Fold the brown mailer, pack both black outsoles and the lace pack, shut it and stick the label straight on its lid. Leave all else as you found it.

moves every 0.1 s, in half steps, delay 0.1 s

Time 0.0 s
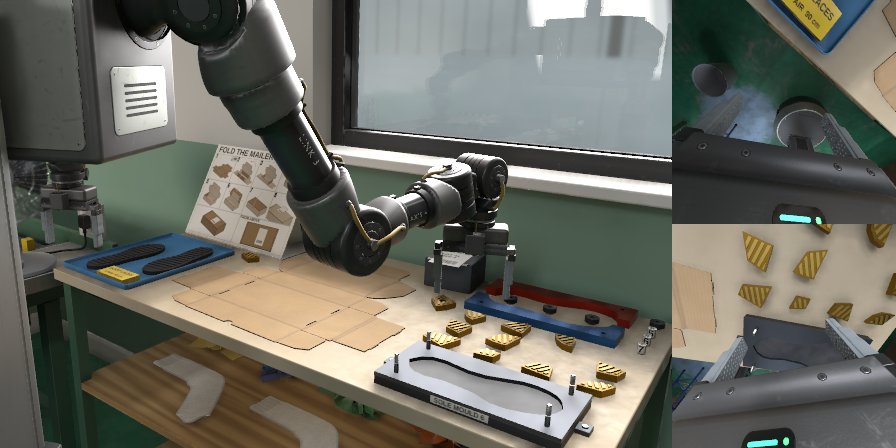C515 R565605515500600500597500478110e507563464 L358603580500600500597500478110e315509547

hold
B504500500
B515500500
B530500500
B544500500
B554500500
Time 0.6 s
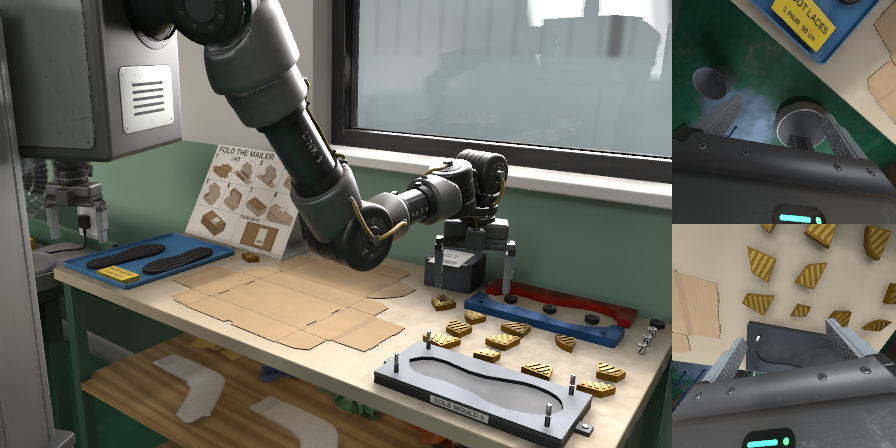C515 R568604524500600501597500477110e510563475 L360602590500600501597500478110e317509558

B560500500
B560500500
B555500500
B547500500
B535500500
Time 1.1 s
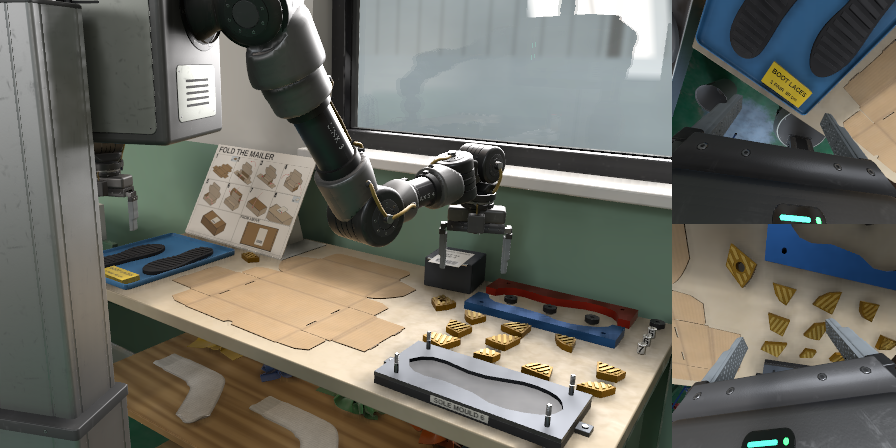C515 R575605554500600500597500478110e517563504 L367604620500600500597500478110e324509587

B521500500
B507500497
B501500487
B499500472
R502500494 B499500457
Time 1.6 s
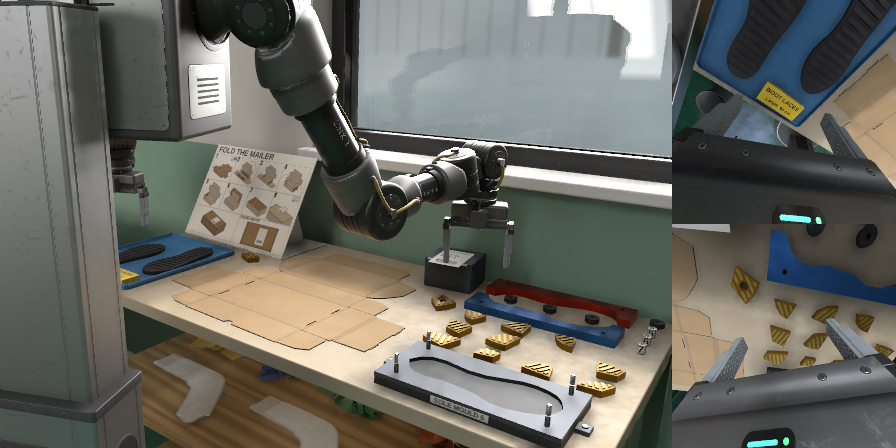C515 R578604552500600500597500474110e519563505 L374603626500600500597500474110e330509595

L507502504 B499500445
R504504501 L507502504 B500500434
R503500497 B500500428
L501496496 B500500426
B500500429
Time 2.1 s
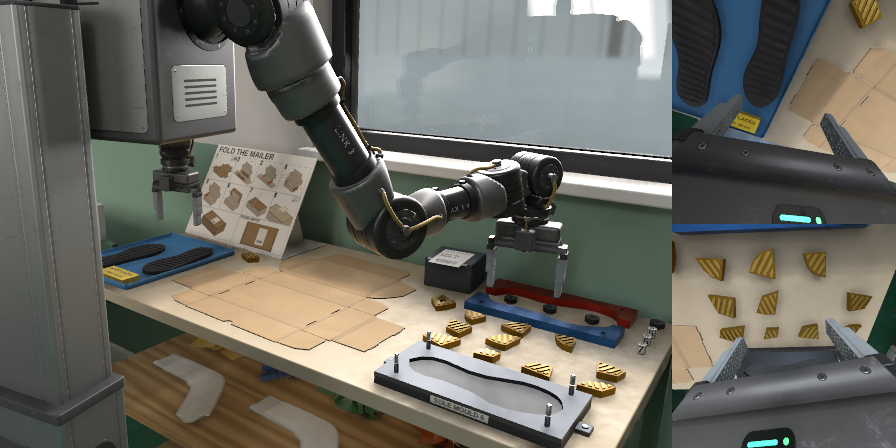C515 R593605511500600500588500452110e523563478 L412603631500600500588500452110e361509611

B500500434
B500500442
R499500504 B500500453
L497502501 B500500467
R499498504 L496500501 B500500483
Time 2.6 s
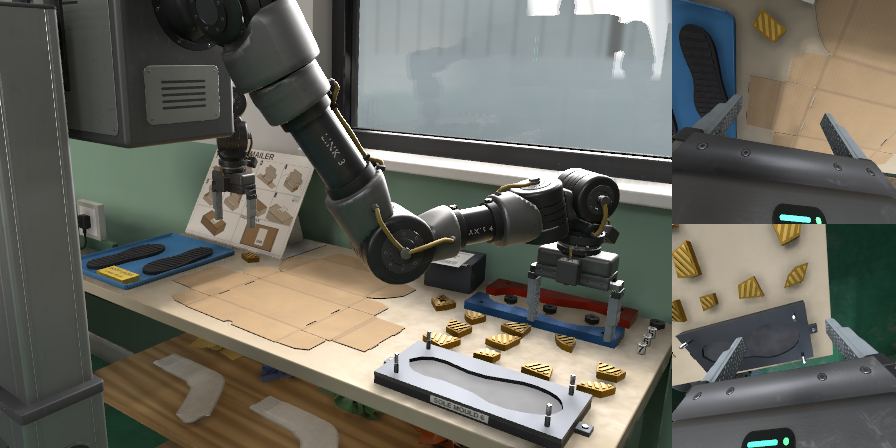C515 R597605475500600500577500436110e522563456 L443603628500600500577500436110e389509618

hold
R498498506 L493500502
hold
hold
R501500498 L503500499
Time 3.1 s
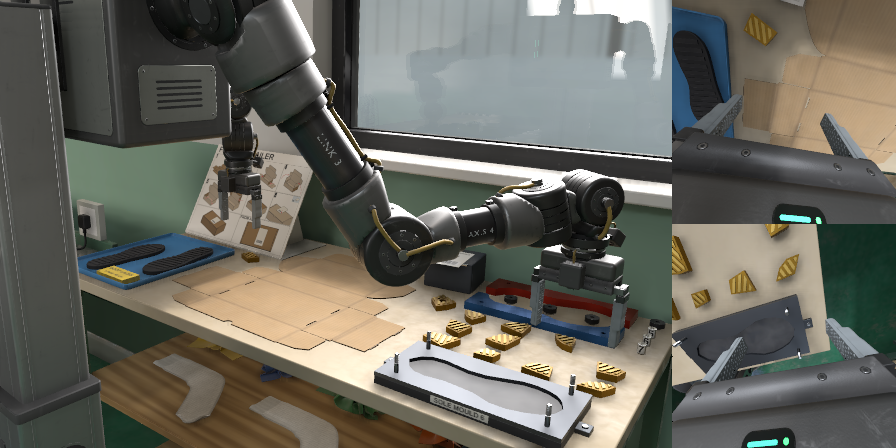C515 R597604474500600500576500435110e522563456 L443603628500600500576500435110e389509618

hold
hold
hold
hold
R502500501
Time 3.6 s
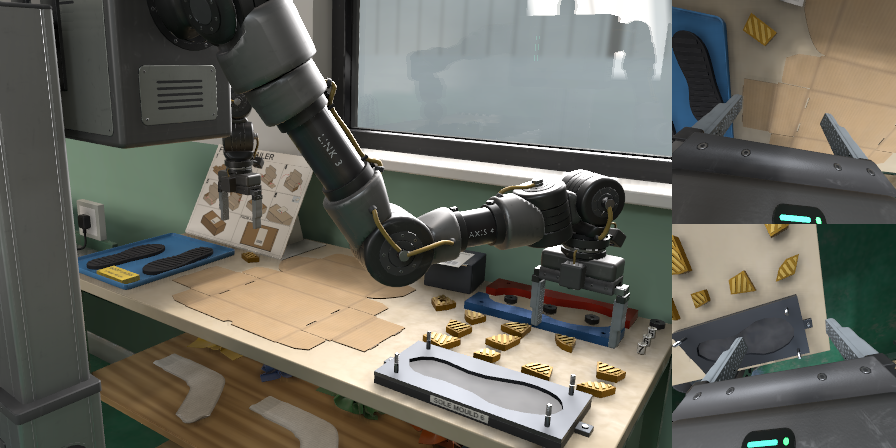C515 R597604474500600500576500435110e522563456 L443603628500600500576500435110e390509618

R505498504499502496500
R510498507499502491500
R514496510497502489500
R518494516498504485500
R522492524498506480500
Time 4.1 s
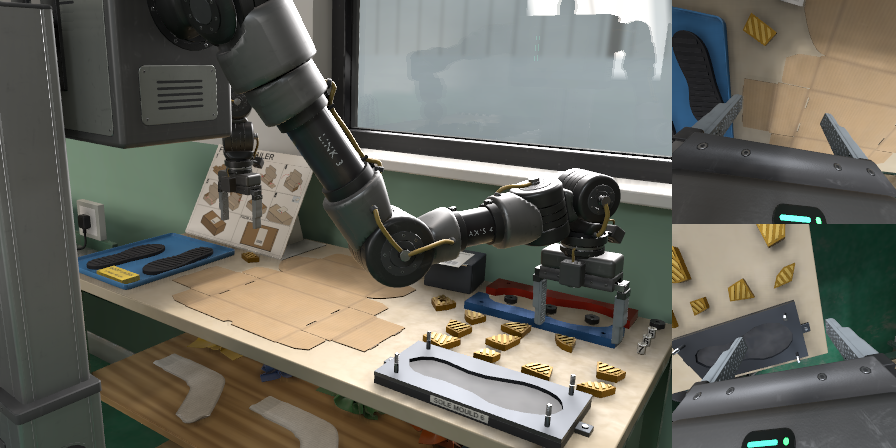C515 R600604476508600498575493434110e522563455 L443603628500600500576500435110e390509618

R524492530499506477500
R525488539501506475500
R525486548504506472500
R523484560509504469500e494504494
R517484572514502469500e492506491
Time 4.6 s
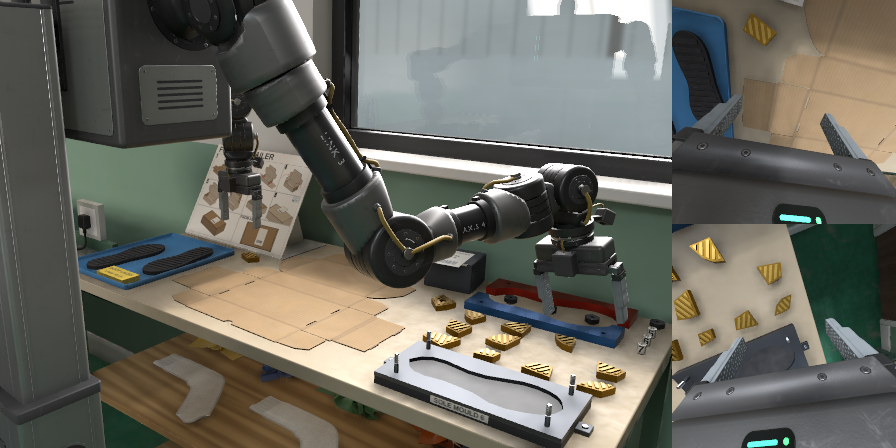C515 R606601487530595499568478430110e521564454 L443603628500600500576500435110e390509618

R509480586520502469500e493506489
R496482599525498472500e490506491
R482482612533496475500e490506491
R460486624539492481500e488508490
R436488631543488488500e487508488
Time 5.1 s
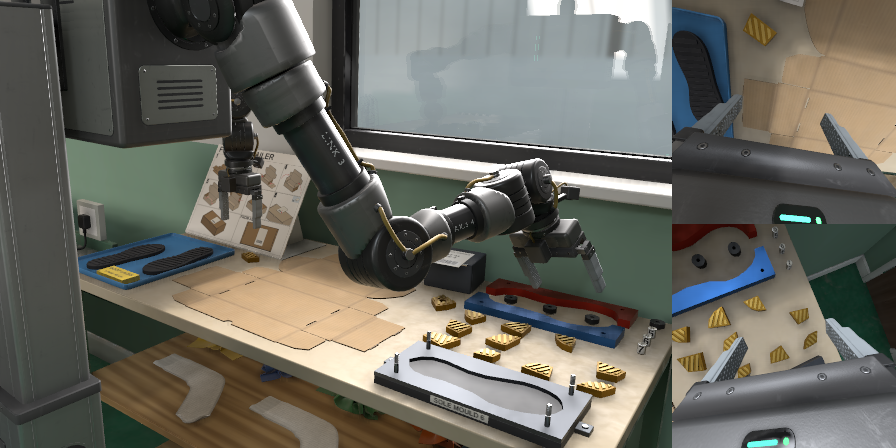C515 R604597513551584521563480425110e520565451 L443603628500600500576500435110e390509618

R410492635547484498500e487508488
R383498635550480509500e487508488
R352504632550476522500e488508486
R320508622548472534500e488508486
R284504617545466545500e490506493
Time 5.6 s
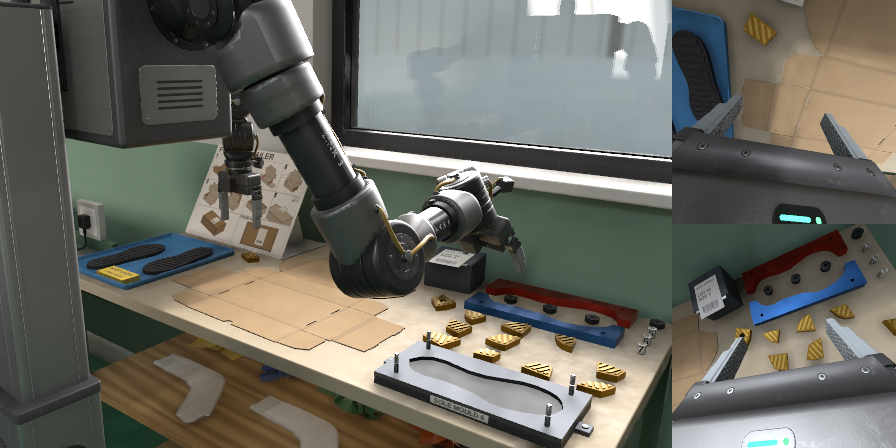C515 R572596546536572560575517435110e517567448 L443603628500600500576500435110e390509618

R243486621538456552500e498500512
R233452626530444545500e515488545
R252418624524436524500e532474579
R278398613520432504500e542460601
R295402587515434492500e544448608
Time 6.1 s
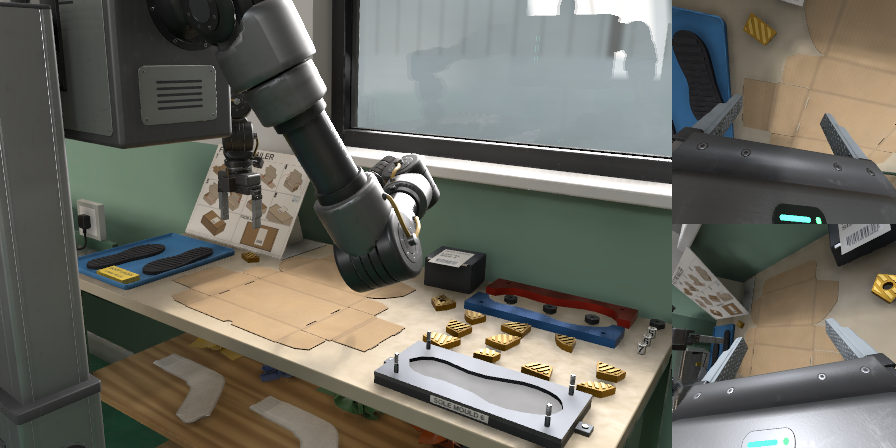C515 R511583576484558580585549481110e520563460 L443603628500600500576500435110e390509618

R304414557512434489500e543440605
R313432524507436485500e539432602
R320444499503438482500e534426601
R331456477500440481500e527420603
R343468460496442480500e520412605
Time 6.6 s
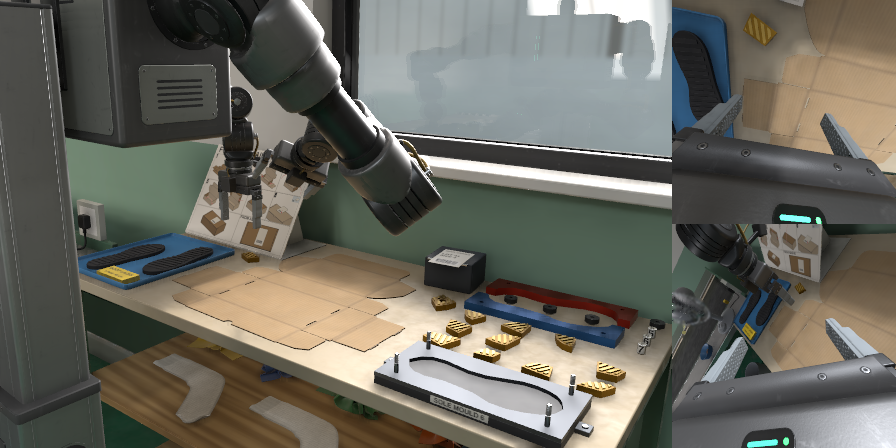C515 R464567581451558565587538531110e529547486 L443603628500600500576500435110e390509618

R367484444493446477500e513406600
R394500431490450472500e507402592
R424518420487454467500e501398584
R455532415486458464500e495398576
R486540416485464462500e494400567
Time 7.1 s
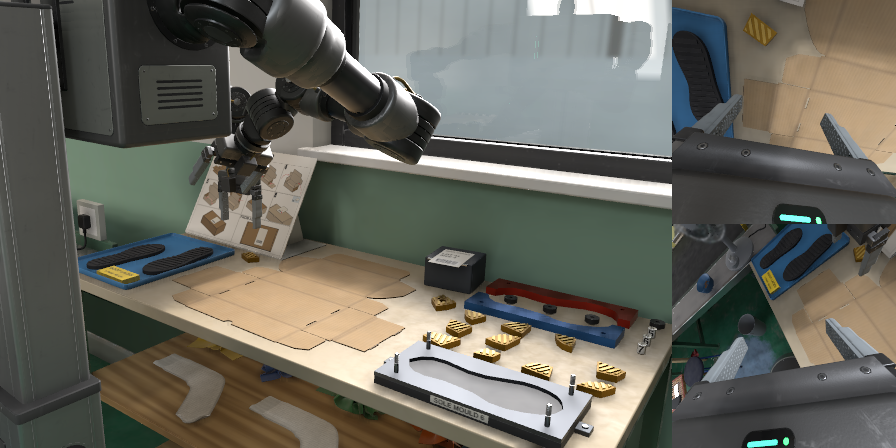C515 R440569564447576537575522562110e530523508 L443603628500600500576500435110e390509618

R512544422483470461500e492402558
R536544430483476459500e488404551
R554540435485480460500e483410543
R566536441485484460500e482418536
R574528450487488462500e482422530
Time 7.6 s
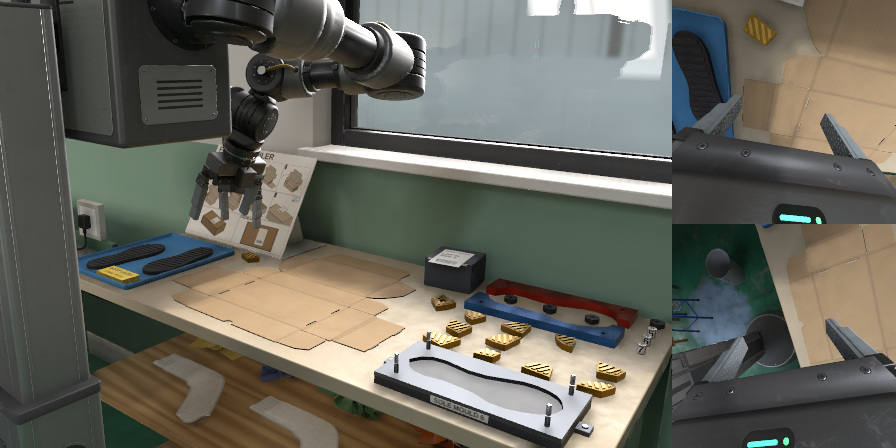C515 R449579546471594517567507574110e527501520 L443603628500600500576500435110e390509618

R576522457488492465500e482430526
R576514465489494467500e483440520
R572510470492496470500e480446517
R563504478493498475500e488454513
R552502481494500479500e486466510
